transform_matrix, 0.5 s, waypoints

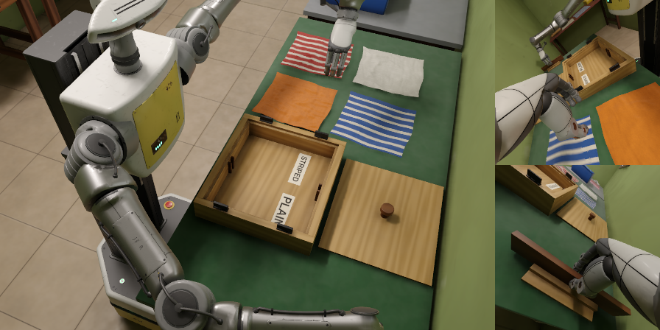R 752 -298 54, 0 0 -100, 8 100 0, 6, tips 16 37 134, 24 59 135, 7 59 135, -11 59 131. L 476 473 215, 0 0 -100, -11 99 0, 50, tips 13 -18 134, 25 -84 135, 6 -84 135, -11 -84 131. Base. Camera 624 -666 1064, -23 59 -77, 93 37 1
right matrix: -0.997 0.084 0.001 0.752 0.084 0.997 0.002 -0.298 -0.001 0.002 -1.000 0.054; gripper: 0.006; thumb: 0.016 0.037 0.134; index: 0.024 0.059 0.135; middle: 0.007 0.059 0.135; ring: -0.011 0.059 0.131
left matrix: -0.994 -0.106 0.003 0.476 -0.106 0.994 -0.002 0.473 -0.002 -0.002 -1.000 0.215; gripper: 0.050; thumb: 0.013 -0.018 0.134; index: 0.025 -0.084 0.135; middle: 0.006 -0.084 0.135; ring: -0.011 -0.084 0.131
base: 0.000 0.000 0.000

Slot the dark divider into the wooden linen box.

right matrix: -0.997 0.080 0.003 0.741 0.080 0.997 0.001 -0.289 -0.003 0.002 -1.000 0.114; gripper: 0.000; thumb: 0.020 0.073 0.117; index: 0.021 0.038 0.125; middle: 0.006 0.047 0.129; ring: -0.011 0.055 0.129
left matrix: -0.994 -0.106 0.003 0.476 -0.106 0.994 -0.002 0.473 -0.002 -0.003 -1.000 0.215; thumb: 0.014 -0.018 0.134; middle: 0.006 -0.083 0.135
